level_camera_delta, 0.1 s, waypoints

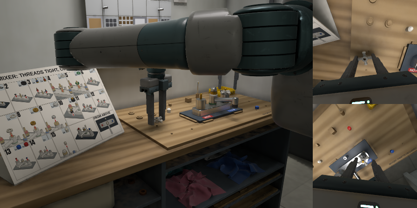R 320 272 1158, 0 100 0, 99 0 -17, 55. L 0 350 939, 0 100 0, 65 0 76, 53. Base. Camera 398, 0 29 96, 100 0 0

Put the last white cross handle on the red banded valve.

R570490510500500500476 L550450540500499500490 B500500500
